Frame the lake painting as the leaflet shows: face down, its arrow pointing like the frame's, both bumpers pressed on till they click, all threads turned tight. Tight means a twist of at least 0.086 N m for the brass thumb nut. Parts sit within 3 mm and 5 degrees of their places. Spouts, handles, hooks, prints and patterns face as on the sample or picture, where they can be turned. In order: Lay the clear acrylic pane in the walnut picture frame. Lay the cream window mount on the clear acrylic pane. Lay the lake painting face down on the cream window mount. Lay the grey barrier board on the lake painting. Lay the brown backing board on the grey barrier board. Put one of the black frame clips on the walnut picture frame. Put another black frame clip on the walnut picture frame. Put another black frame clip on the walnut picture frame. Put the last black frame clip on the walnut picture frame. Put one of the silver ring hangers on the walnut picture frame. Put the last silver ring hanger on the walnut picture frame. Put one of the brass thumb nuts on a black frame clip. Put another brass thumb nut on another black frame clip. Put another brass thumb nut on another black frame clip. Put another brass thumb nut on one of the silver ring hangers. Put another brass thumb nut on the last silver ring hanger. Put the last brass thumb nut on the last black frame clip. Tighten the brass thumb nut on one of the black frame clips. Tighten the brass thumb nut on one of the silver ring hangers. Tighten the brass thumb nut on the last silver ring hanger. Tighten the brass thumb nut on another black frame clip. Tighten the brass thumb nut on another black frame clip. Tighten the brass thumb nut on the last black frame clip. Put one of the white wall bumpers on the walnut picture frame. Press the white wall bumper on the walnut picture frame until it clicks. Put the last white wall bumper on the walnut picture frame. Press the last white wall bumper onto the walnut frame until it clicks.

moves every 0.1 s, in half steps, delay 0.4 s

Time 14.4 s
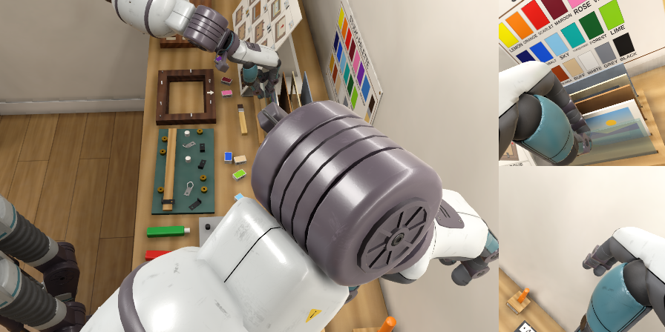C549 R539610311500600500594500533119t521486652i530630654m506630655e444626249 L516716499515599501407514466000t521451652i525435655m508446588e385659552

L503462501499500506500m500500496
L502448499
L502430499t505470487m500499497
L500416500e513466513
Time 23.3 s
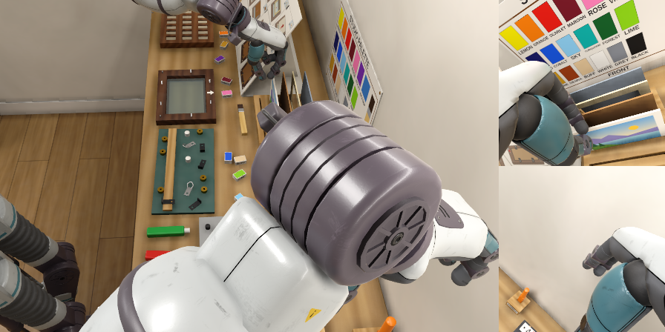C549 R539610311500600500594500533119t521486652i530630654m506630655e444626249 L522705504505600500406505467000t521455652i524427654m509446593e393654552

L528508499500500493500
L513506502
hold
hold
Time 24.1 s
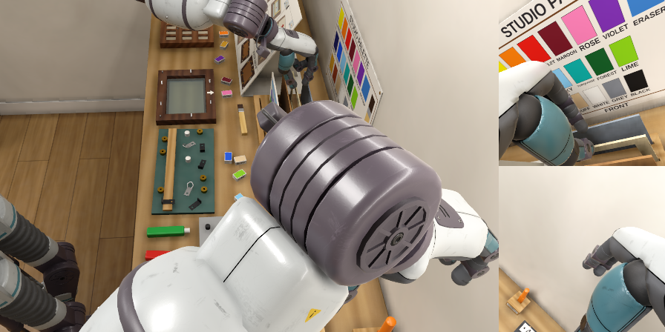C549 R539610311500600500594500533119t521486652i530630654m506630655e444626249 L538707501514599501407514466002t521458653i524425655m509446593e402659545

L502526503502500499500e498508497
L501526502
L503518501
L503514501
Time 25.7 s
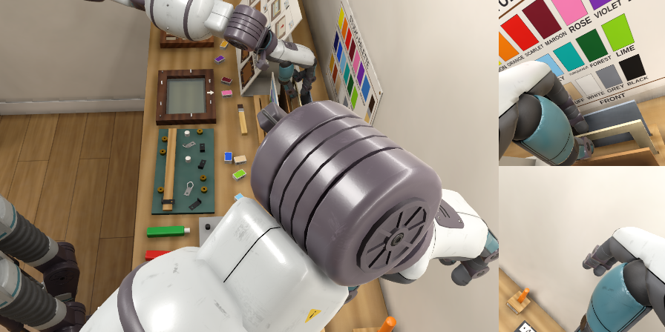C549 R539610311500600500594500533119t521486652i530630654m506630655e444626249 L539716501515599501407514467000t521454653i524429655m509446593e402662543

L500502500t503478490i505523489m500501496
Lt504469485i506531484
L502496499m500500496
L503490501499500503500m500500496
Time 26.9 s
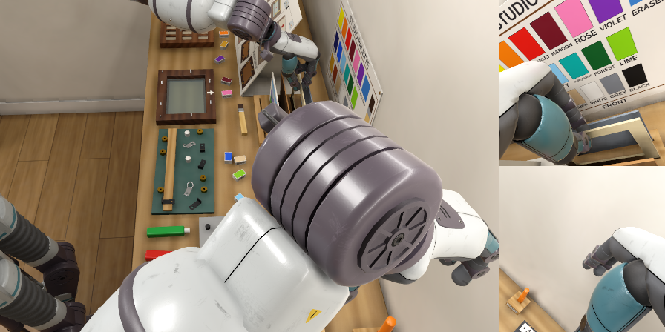C549 R539610311500600500594500533119t521486652i530630654m506630655e444626249 L539707502511599501406511466000t521450652i525434655m509446583e405657545

L501436502m500498499
L500460500
L500482500
hold
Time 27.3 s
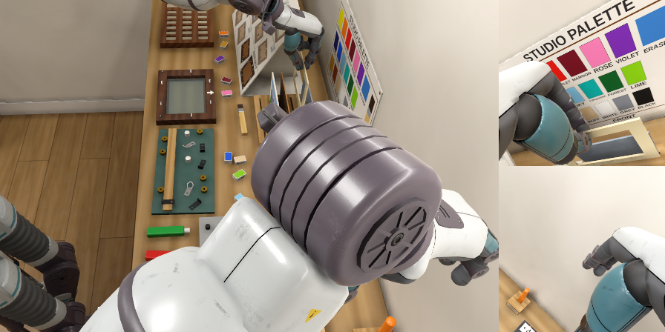C549 R539610311500600500594500533119t521486652i530630654m506630655e444626249 L539688501511599501406511466000t521450652i525434655m509446579e407650547

hold
hold
L491494496500500504500
L477488493500500507500e498484508
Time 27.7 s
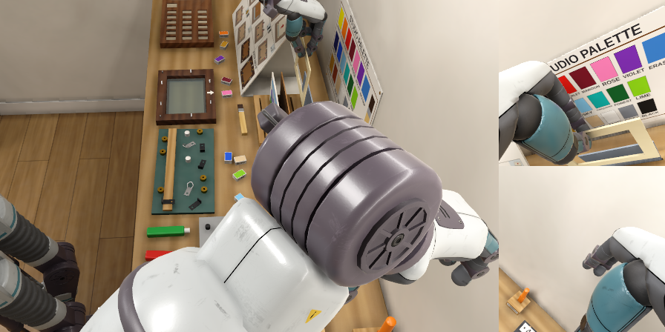C549 R539610311500600500594500533119t521486652i530630654m506630655e444626249 L539683501511599501406510466000t521450652i525434655m509444579e408648548

L458480493500502512500
L437478497500502519500
L420480504499500524500
L410484518498500527500
L406496530499500529500
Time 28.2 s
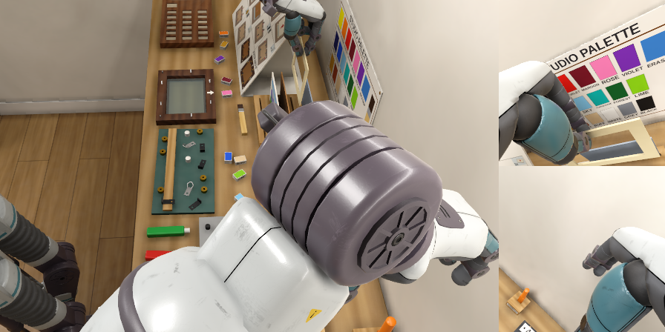C549 R539610311500600500594500533119t521486652i530630654m506630655e444626249 L536681501507600501406507466000t521450652i525434655m509444579e407645550

L406508539500500531500e455474530
L409522542500500531500e454478528
L412530544499500529500e451486523
L416544542497500530500e452494518
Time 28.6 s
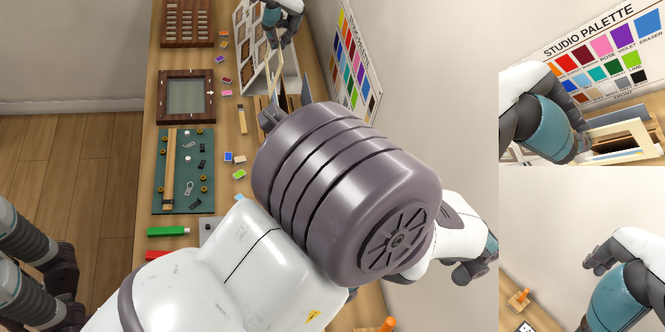C549 R539610311500600501594500533119t521486652i530630654m506630655e444626249 L517678503490600501406491467000t521450652i525434655m509444579e399641555

L422552541497500530500e457496515
L427566538499498529500
L432574535498498527500
L440580528498498527500t506471487
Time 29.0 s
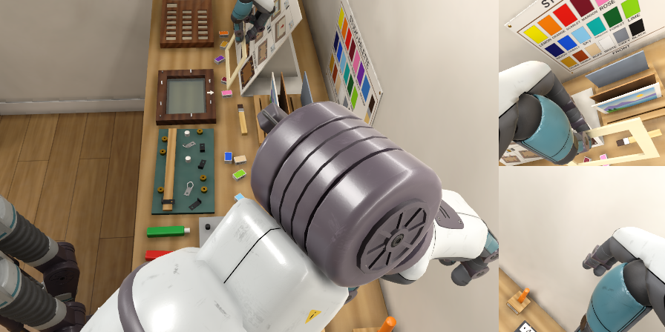C549 R539610311500600501594500533119t521486652i530630654m506630655e444626249 L497683513470595501410472467000t521450652i525434655m509444579e388638561

L446588524498498527500
L456584516499500524500
L467574511499500522500
L477556505499500514500
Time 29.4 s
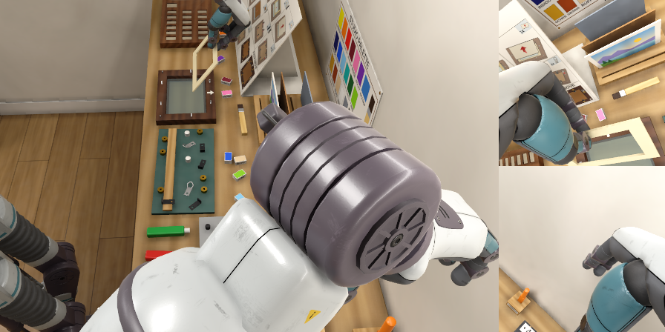C549 R539610311500600500594500533119t521486652i530630654m506630655e444626249 L480697521451587499418454466000t521450652i525434655m509444579e381640562

L487536501499500510500
L496514500
hold
hold
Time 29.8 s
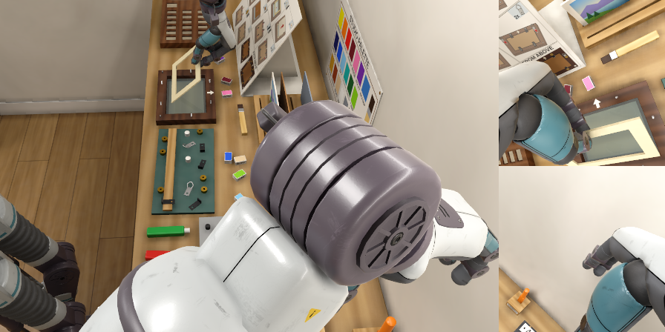C549 R539610311500600500594500533119t521486652i530630654m506630655e444626249 L471714524436577498428439467000t521450652i525434655m509444579e381645560

L500512500503500501500e504498500
L500524500506500501500
L500524500506500501500
L500518500
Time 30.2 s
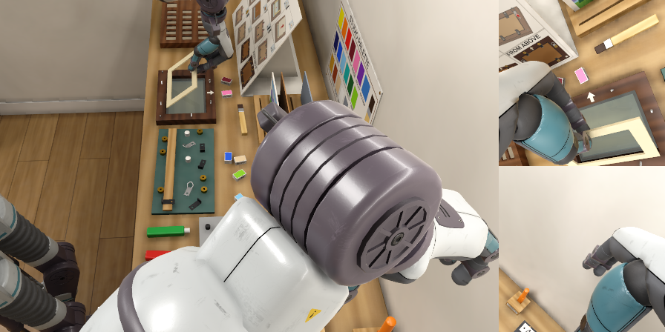C549 R539610311500600500594500533119t521486652i530630654m506630655e444626249 L469717524434575498430437467000t521450652i525434655m509444579e381646560

L499512498503502501500
L498508497
L498508497499500498500
L498510501496500498500
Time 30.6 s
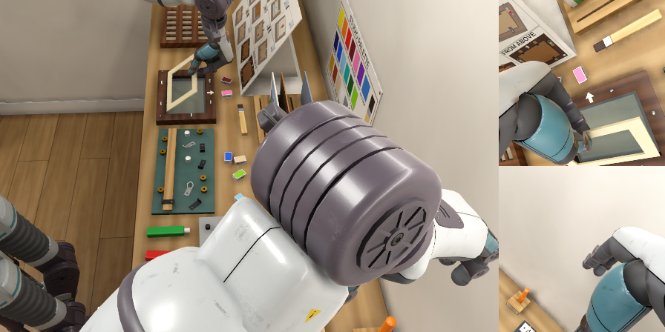C549 R539610311500600500594500533119t521486652i530630654m506630655e444626249 L469721524433575500430438465000t521450652i525434655m509444579e382647559

L498512504494500499500
L496514505496500500500t505477491i504523490
Lt502492497i501508497
L497504502t500501500i501500500
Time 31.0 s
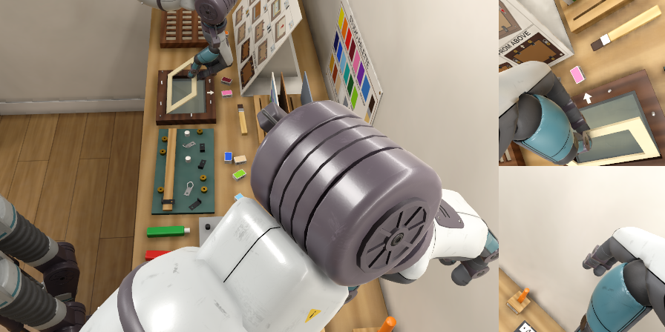C549 R539610311500600500594500533119t521486652i530630654m506630655e444626249 L469723524434575500430438465000t521450652i525434655m509444579e382648559

Li501500500
L497500499499500498500t500501500i500499500
hold
L498502501t501503500i500498499
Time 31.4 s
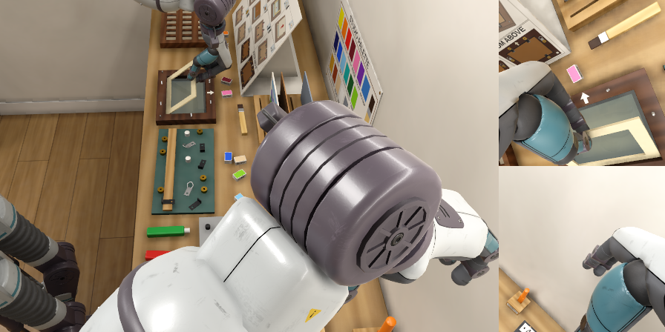C549 R539610311500600500594500533119t521486652i530630654m506630655e444626249 L468725524434575499430437467000t521451653i525433655m509444579e381648559

L500502500501500497500t501507500i499493499m500501504
L500500500501498494500t501511500i498488499m500500507
L502494499500500488500t500508500i498491500m500501505
L504494500501500483500i499496501m500503506
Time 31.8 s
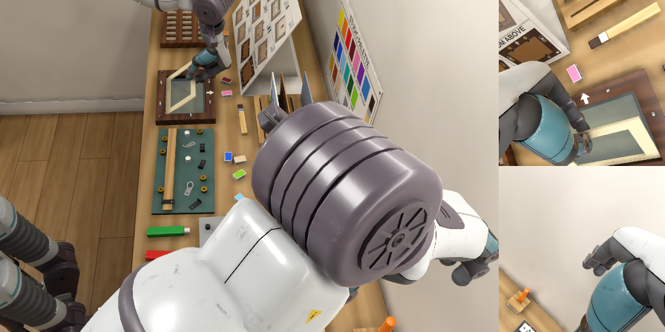C549 R539610311500600500594500533119t521486652i530630654m506630655e444626249 L468726524434575498429437467000t521453653i525431655m509444579e380648559

L507500500501500483500m500502505
L509510499501500486500m500500506
L513522499500500488500t500500501m500498505
L514532501500500493500m500500503
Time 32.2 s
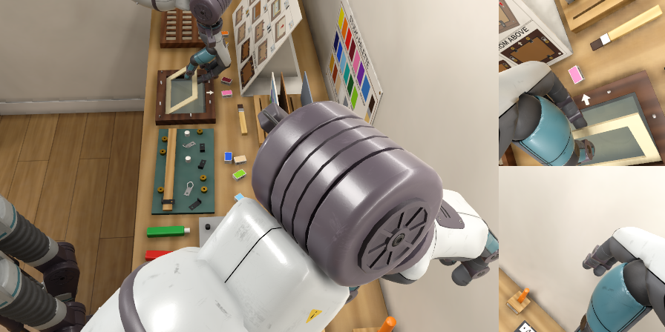C549 R539610311500600500594500533119t521486652i530630654m506630655e444626249 L469725524439579498425442467009t522462653i523421654m509445585e376647560

L514534501501500494500m500500502
L513528502501500490500
L508512502501500483500
L504494502503500475500
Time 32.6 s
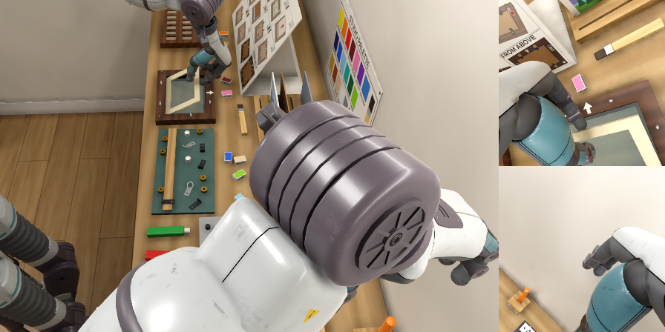C549 R539610311500600500594500533119t521486652i530630654m506630655e444626249 L471729524447585499420450466009t521463653i523421655m509446592e375649560

L498476501502500468500
L491464501501500467500e437468520
L490464499501500471500e445468517
L494474499502500480500
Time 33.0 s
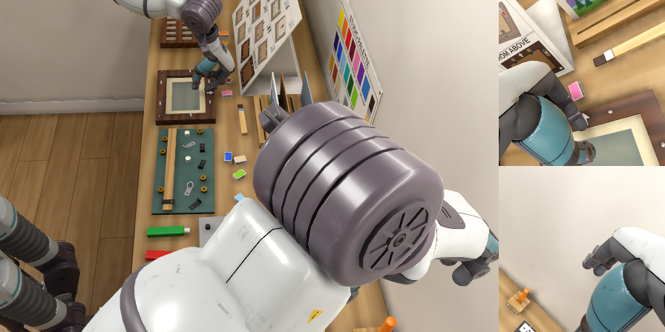C549 R539610311500600500594500533119t521486652i530630654m506630655e444626249 L474733524455590499416458466008t522462654i524422655m509446593e371650560

L497488499501498490500
hold
L501500502499500498500
hold
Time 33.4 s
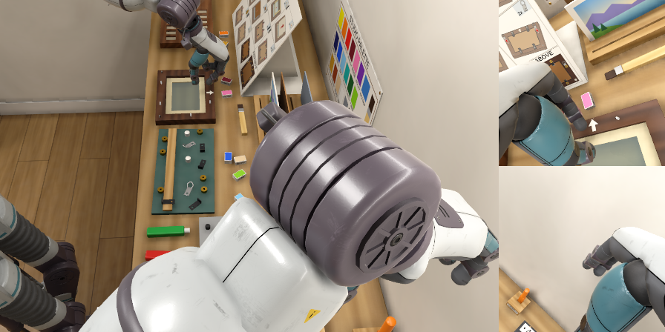C549 R539609311500600500594500533119t521486652i530630654m506630655e444626249 L474726524476597501409478466008t522462654i524422655m509446593e359644564

hold
L508496502501500497500t500497500i500502500
L519490505499500491500t500496499i500503499
L530482507496504482500t501486496i502513496m500500498
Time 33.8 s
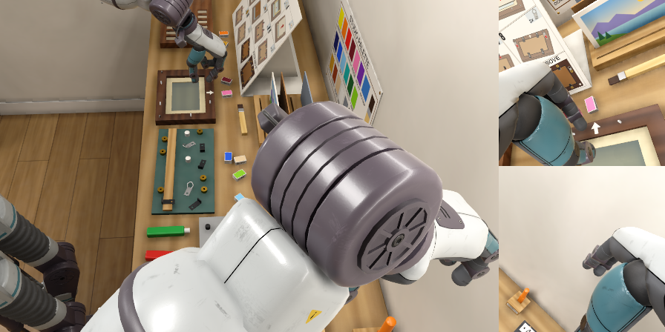C549 R539610311500600500594500533119t521486652i530630654m506630655e444626249 L474726524480598500408481466008t522462654i524422655m509446593e358643564

L537476510492508472500t500498500i500502500m499500500
L539474514491514463500t500492498i501507498m500500499
L534474514494520456500t501485495i502513495m500500497
L529478513499528456500t500502501i500498501m500500501
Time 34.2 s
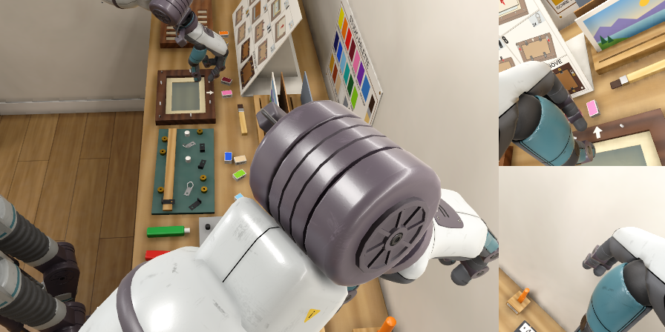C549 R539610311500600500594500533119t521486652i530630654m506630655e444626249 L477724525484599500407485466004t522460653i524424654m509446593e357643564

L525480510502536457500t500496499i500503500m500500499
L521484511504540457500t500509503i499492503m500500503
L519486512510540459500
L519486512513540459500
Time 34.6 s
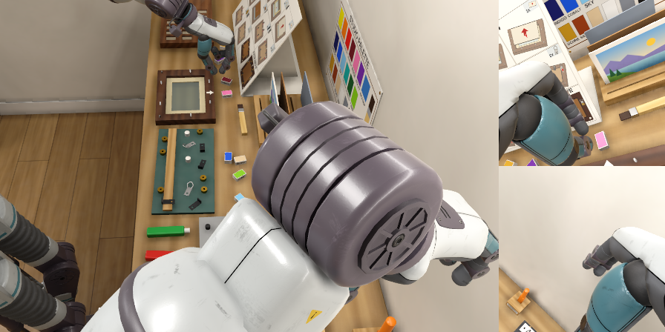C549 R539610311500600500594500533119t521486652i530630654m506630655e444626249 L486718527511599495403510478000t522449651i525434652m509446590e349640565

L521486511515540460500
L519486512519540462500
L520484509523540465500
L522482510527538467500
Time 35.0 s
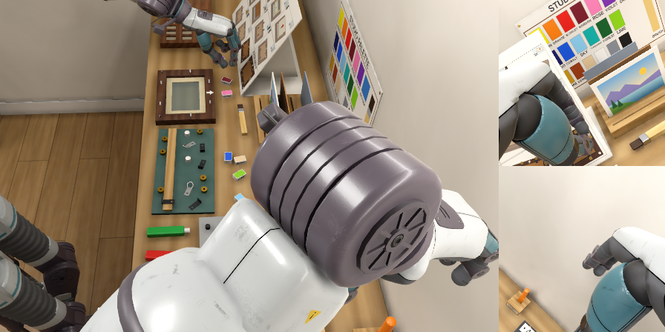C549 R539610311500600500594500533119t521486652i530630654m506630655e444626249 L492714529539592493408539508000t522457653i524427655m509446593e344638566

L525484506530538472500
L525482503531536478500
L528480499534536484500
L526482493538538489500
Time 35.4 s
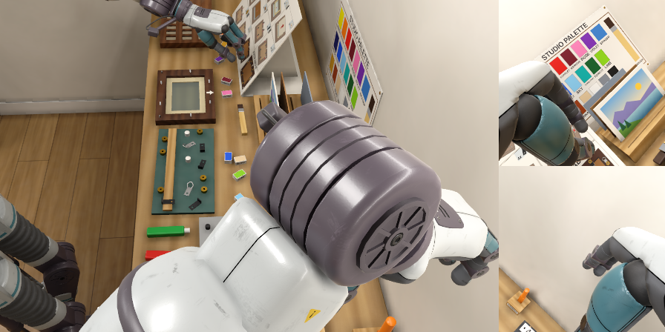C549 R539610311500600500594500533119t521486652i530630654m506630655e444626249 L497710531560579491430558541002t522458654i524425655m509446593e346637566

L527482486539538495500e551472506
L526486482539536502500e554472504
L525490475537536507500e561464504
L524490474538538512500e570454504
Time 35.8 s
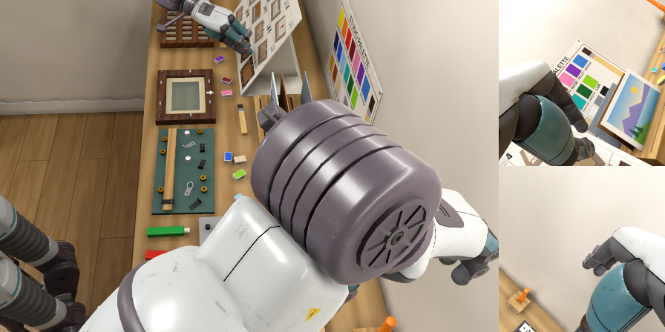C549 R539610311500600500594500533119t521486652i530630654m506630655e444626249 L503706531570570492455553572002t522458654i524425655m509446593e355633568

L523492472537538517500
L522494470536538520500
L519498470534538524500
L518498468533540527500
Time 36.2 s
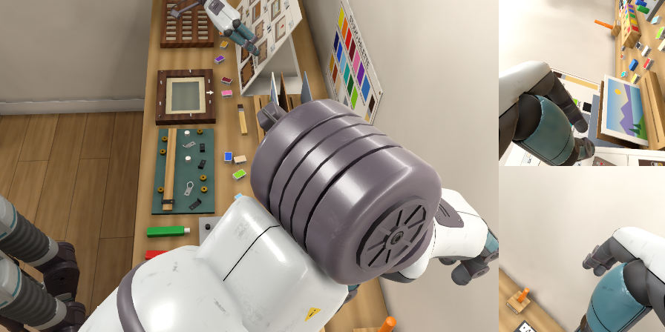C549 R539610311500600500594500533119t521486652i530630654m506630655e444626249 L509703527568573493479529593002t522458654i524425655m509446593e368626568

L518498468531542528500
L520498467528542530500
L518500465526544531500
L519502462523546530500
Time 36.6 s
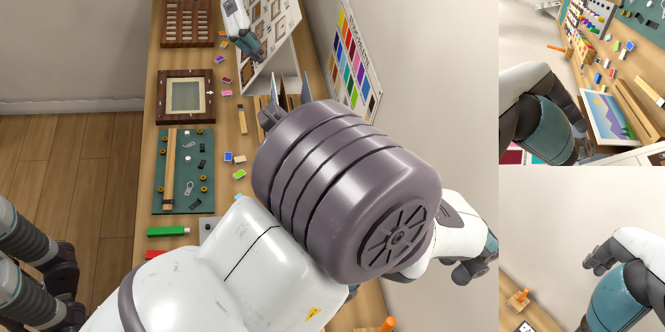C549 R539610311500600500594500533119t521486652i530630654m506630655e444626249 L512703521555583496506501600002t522458654i524425655m509446593e387616566

L517504463521546530500
L517504463517548527500
L516504462514550527500
L518506461512550523500e597496424
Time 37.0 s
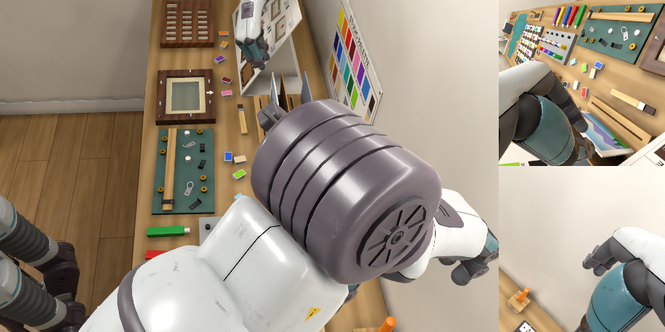C549 R539610311500600500594500533119t521486652i530630654m506630655e444626249 L515704515536593499540485591002t522458654i524425655m509446593e411610557

L516508462507550519500e586498426
L515508463505548516500
L511508465503544512500e558498441
L507506472500532507500e539494457
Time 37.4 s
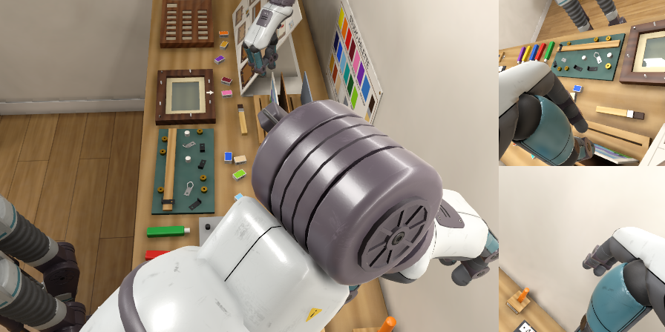C549 R539610311500600500594500533119t521486652i530630654m506630655e444626249 L518704509518598502572486568002t522458654i524425655m509446593e432608542

L504504483500520504500
L502502492501510502500
hold
hold
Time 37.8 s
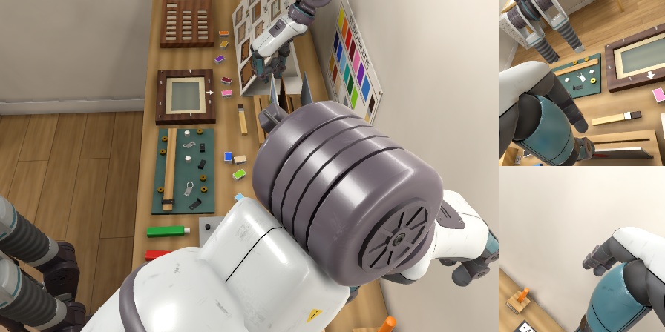C549 R539610310500600500594500533119t521486652i530630654m506630655e444626249 L520706502508600500592492539002t522458654i524425655m509446593e444608530

hold
hold
hold
L502508499
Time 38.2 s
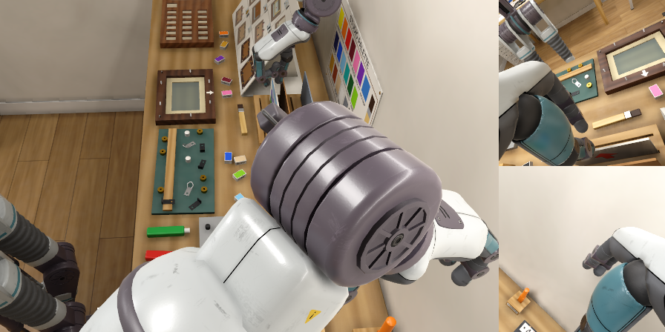C549 R539610311500600500594500533119t521486652i530630654m506630655e444626249 L520706501507600500594493533002t522458654i524425655m509446593e445608528

L503518501501500497500
L504528500500500496500
L504532500500500496500
L504528500
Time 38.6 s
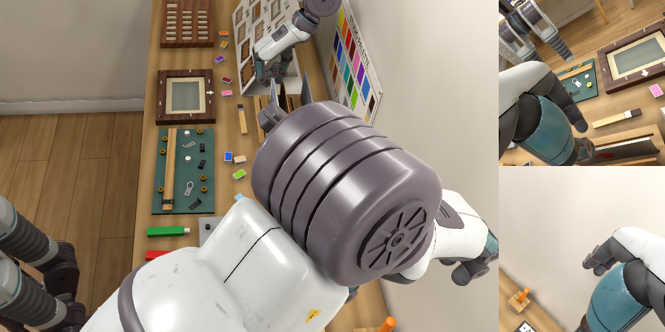C549 R539610311500600500594500533119t521486652i530630654m506630655e444626249 L521707500507600500594493533002t522458654i524425655m509446593e445608528

L503520501501500497500
L500516500
L500516500
L500512500
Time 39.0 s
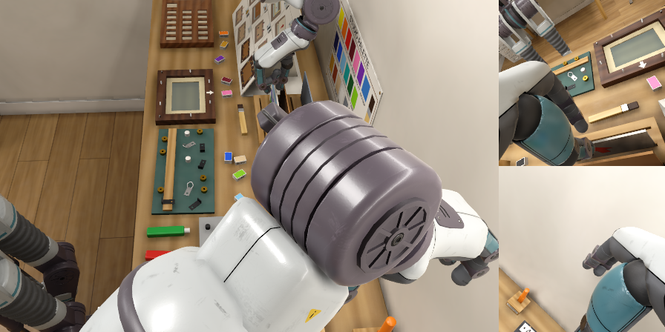C549 R539610311500600500594500533119t521486652i530630654m506630655e444626249 L521713500509600500594491533002t522458654i524425655m509446593e446612527

L503506501
hold
hold
hold
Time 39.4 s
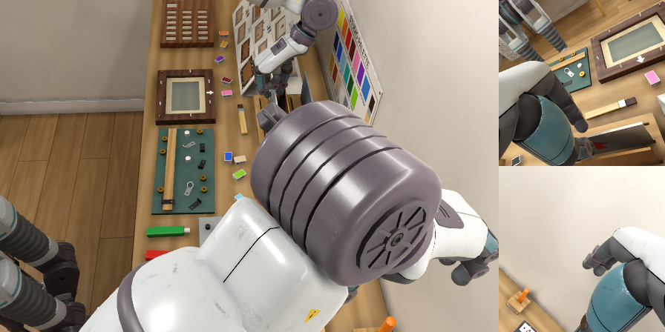C549 R539610311500600500594500533119t521486652i530630654m506630655e444626249 L522716500510599500594490533002t522458654i524425655m509446593e446613526

Lt500494500i500503500
Lt499493500i500505500
Lt499493499
Lt500494499i501505500
L500498500i501505500
L500496500t500499499i500502499
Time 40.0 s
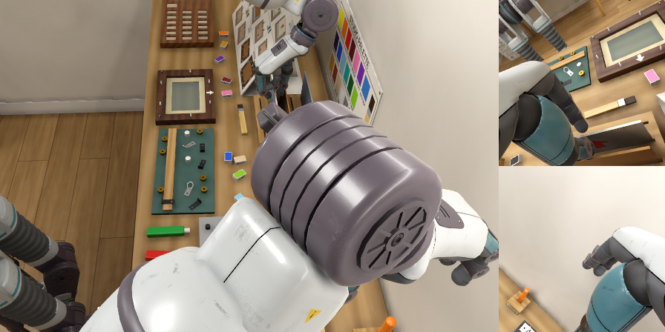C549 R539610311500600500594500533119t521486652i530630654m506630655e444626249 L522716500510599500594490533000t522456654i524427655m509446593e446613526

L500492500t501496499i501505498m500500498
L500488500t501492497i501508497m500501496
L498486501500500504500t501491497i501508497
L497488499498500513500t501491497i501509497m500500496
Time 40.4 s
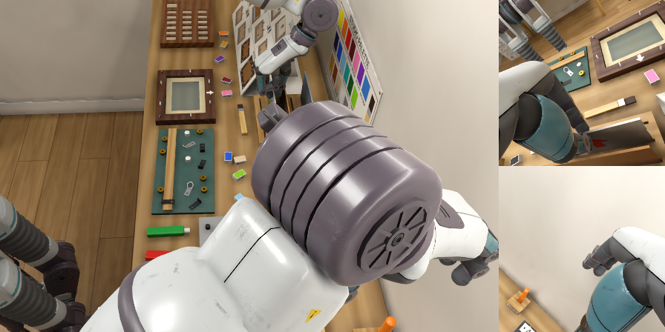C549 R539610311500600500594500533119t521486652i530630654m506630655e444626249 L522716500510599500594490533000t521451653i525431656m509446593e446613526

L496488498498500515500m500500496
L496488498499500514500m500500496
L497476499500502512500m500500496
L496462500
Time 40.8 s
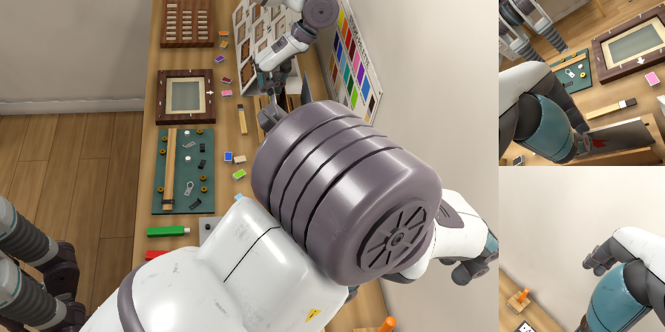C549 R539610311500600500594500533119t521486652i530630654m506630655e444626249 L522713501508600500594492534000t521450653i525432655m509447590e447613525

L497440499m500500496
L494422499
L493410500m500500496
L494410499e487444517
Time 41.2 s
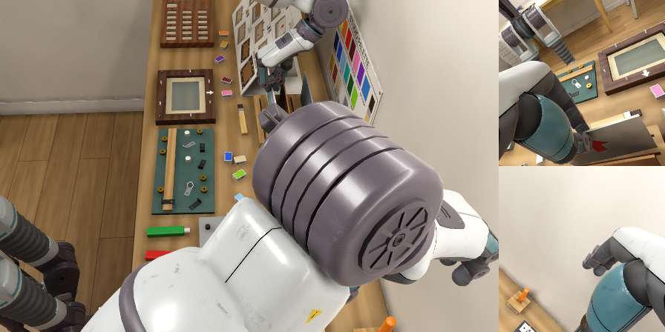C549 R539610311500600500594500533119t521486652i530630654m506630655e444626249 L521709500498600500594502533000t521450653i525432655m509446585e449612523

L497422499
L497444499m500498499
L498470501
L500488500
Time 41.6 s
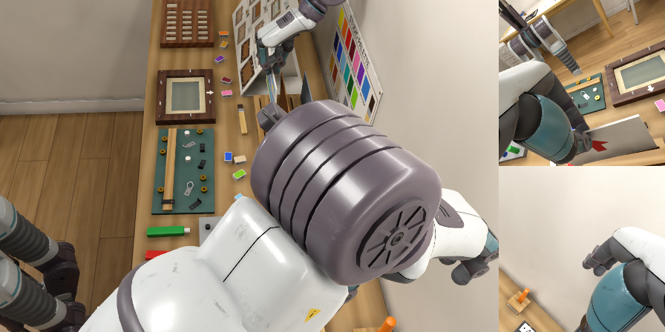C549 R539610311500600500594500533119t521486652i530630654m506630655e444626249 L519692500499600500594501533000t521450653i525432655m509446581e446601527

hold
hold
hold
L490498495499502498500t502484495i503516494m500500501
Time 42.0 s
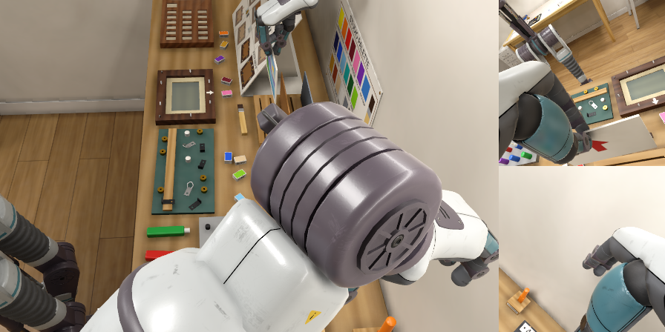C549 R539610311500600500594500533119t521486652i530630654m506630655e444626249 L519681500498600500594502533000t521450653i525432655m509444579e445596529

L478494488495506496500t504474489i505526488
L463490483493516493500t504470486i506530485
L453490477490528487500i506531485
L447492479486538485500t504471487m500500499
